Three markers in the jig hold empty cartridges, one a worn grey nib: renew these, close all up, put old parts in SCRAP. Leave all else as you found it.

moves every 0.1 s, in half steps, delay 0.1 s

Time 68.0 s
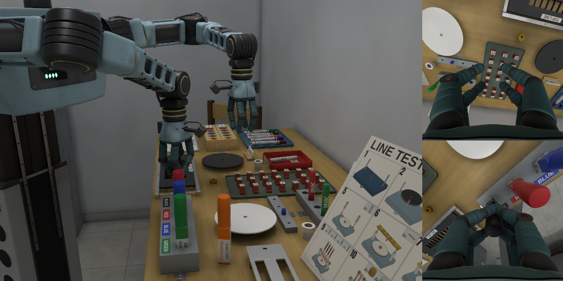C517 R477588478500600500429500429000t519500627i519506632m481505632r481499626e441503417 L521568511500600500472500596026t519521631i519479631m481480631r481520631e485501578

R496500499500658500500
R496500499500658500500
R496500499500658500500
R498500499502658501500
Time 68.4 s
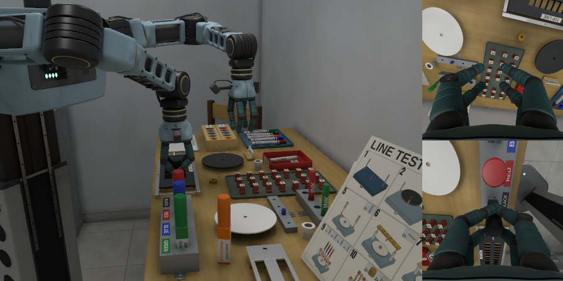C517 R477588478500600500400500505000t519500627i519506632m481505632r481499626e441502418 L521568511500600500472500596026t519521631i519479631m481480631r481520631e485501578

R498500499502658501500e501488509
R498500499502658501500
R498500499500658500500
R496500499500650500500t499530474i500451441m500452439r500540455
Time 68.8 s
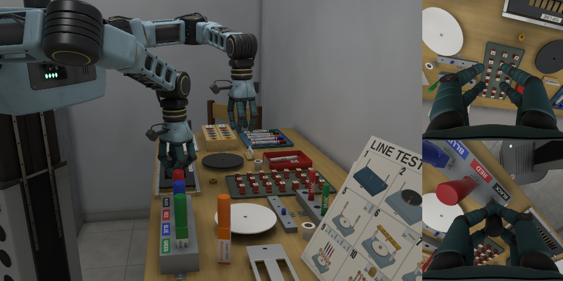C517 R477588478500600500437500577000t519500627i519506632m481505632r481499626e441500419 L521568511500600500472500596026t519521631i519479631m481480631r481520631e485501578

R496500499500612500500t499522484i500458459m500458458r500533471
R496500499500566500500t499501498i500483487m500484487r500508494
Rt499484504i500508498m500510498r500486504
Rt499483505i500511500m500512499r500483505
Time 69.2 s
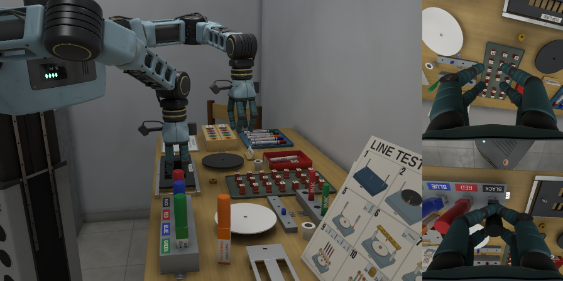C517 R477588478500600500489500599000t519499626i519506631m481507632r481498626e441499419 L521568511500600500472500596026t519521631i519479631m481480631r481520631e485501578

R498498499i500513502
Rt500491502i500512502r500488504
Rt500497500i500505500r500495501
R498498499500492500500i500502500r500498500
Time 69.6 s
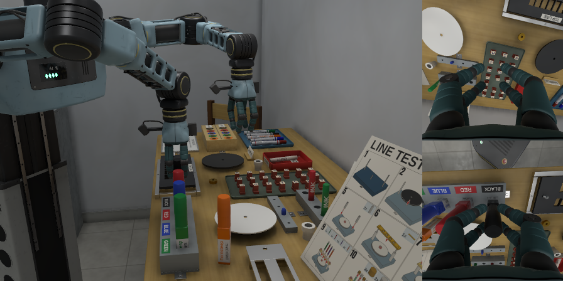C517 R477588478500600500491500600020t519482631i519518631m481517631r481482631e441499419 L521568511500600500472500596026t519521631i519479631m481480631r481520631e485501578

R498500499500454500500i500499500
R496500499500408500500i500499500r500501500
R496500499500372500500
R496498499501354498500
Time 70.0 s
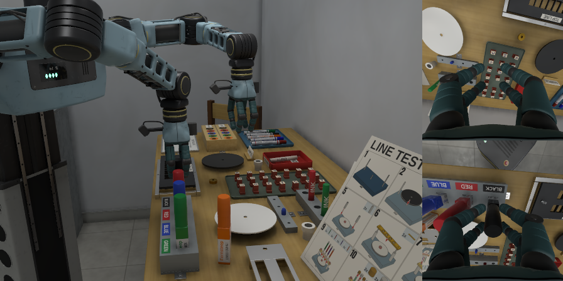C517 R477588478500600500457500590020t519482631i519518631m481518631r481482631e441500419 L521568511500600500472500596026t519521631i519479631m481480631r481520631e485501578

R496498499501346498500
R498498499501344498500
R498498499498342499500
R498500499498342499500
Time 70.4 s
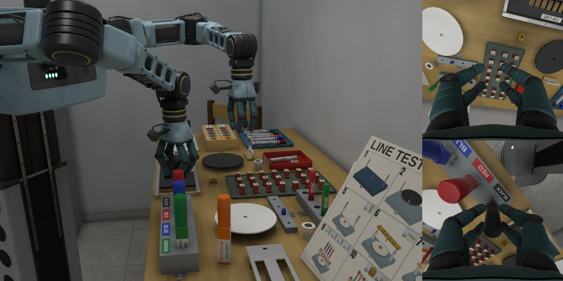C517 R477588478500600501408500540020t519482631i519518631m481518631r481482631e441502418 L521568511500600500472500596026t519521631i519479631m481480631r481520631e485501578

R496500499498342499500
R496500499500342500500
R496498499501342498500
R498498499501342498500
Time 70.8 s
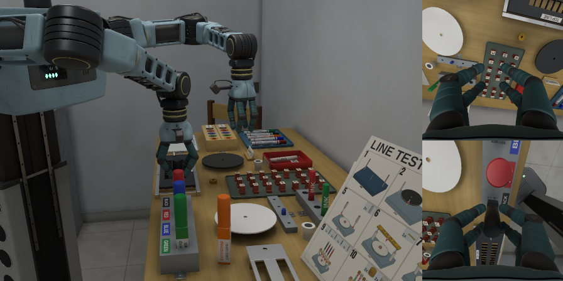C517 R477588478500600500409500459020t519482631i519518631m481518631r481482631e441504417 L521568511500600500472500596026t519521631i519479631m481480631r481520631e485501578

R498500499501342498500
R498500499500342500500
R496500499500342500500
R496498499500342500500
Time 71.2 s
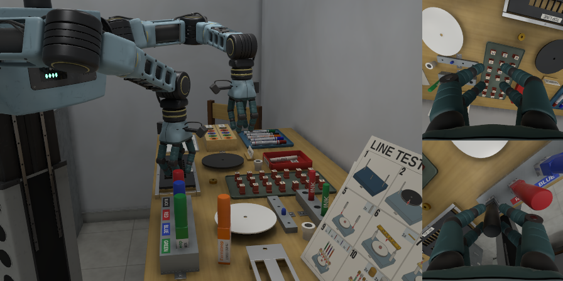C517 R477588478500600500470500405020t519482631i519518631m481518631r481482631e441505416 L521568511500600500472500596026t519521631i519479631m481480631r481520631e485501578

R496498499500344500500
R498498499501342498500
R498500499501342498500
R498500499501342498500
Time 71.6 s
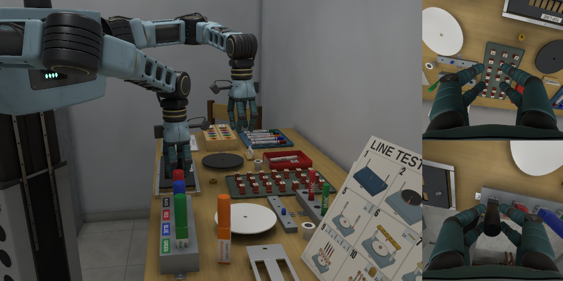C517 R477588478500600500550500414020t519482631i519518631m481518631r481482631e441506416 L521568511500600500472500596026t519521631i519479631m481480631r481520631e485501578

R496500499500342500500
R496498499498342499500
R496498499498342499500
R498498499500342500500t500505500i500495500m500495500r500505500
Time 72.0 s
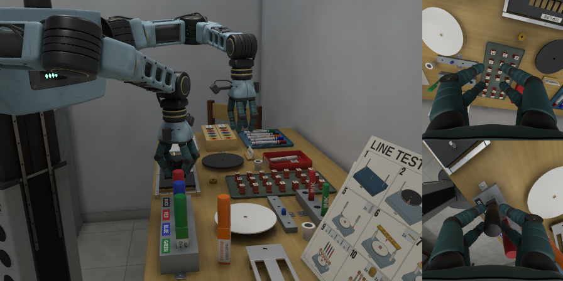C517 R477588478500600500598500480020t519482631i519518631m481518631r481482631e441507416 L521568511500600500472500596026t519521631i519479631m481480631r481520631e485501578

R498498499500344500500
R498500499500350500500t500505500i500495500m500495500r500506500
R496500499500390500500t500505500i500495500m500495500r500506500
R496500499500434500500t500505500i500495500m500495500r500506500
